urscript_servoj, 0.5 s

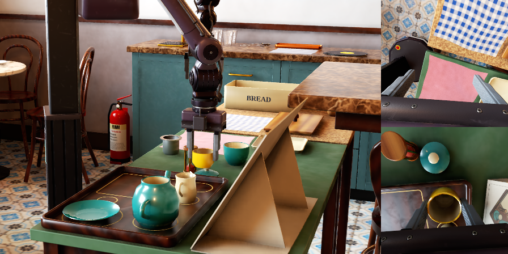R joints 58 97 -111 101 -38 -5 34, 229 -517 92, 0 1 -100, 84 -55 0, 58. L joints 92 30 -115 109 -66 -6 55, 401 105 203, 0 0 -100, 93 -37 0, 110. Torso joints 899. Base. Camera -216 -2091 557, 24 94 -23, 97 -25 1
servoj([1.0193, 1.6895, -1.9366, 1.7589, -0.6559, -0.0835, 0.5951]) # right
rq_move(120) # right
servoj([1.6102, 0.5320, -2.0115, 1.9014, -1.1580, -0.0997, 0.9669]) # left
rq_move(0) # left
set_torso([0.899])
set_base([0.000, 0.000, 0.0000])

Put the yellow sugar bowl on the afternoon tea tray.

servoj([0.9240, 1.5880, -2.0115, 1.6009, -0.4790, -0.0153, 0.5813]) # right
rq_move(143) # right
servoj([1.6111, 0.5333, -2.0111, 1.9030, -1.1583, -0.0994, 0.9669]) # left
set_base([0.000, 0.000, -0.0001])
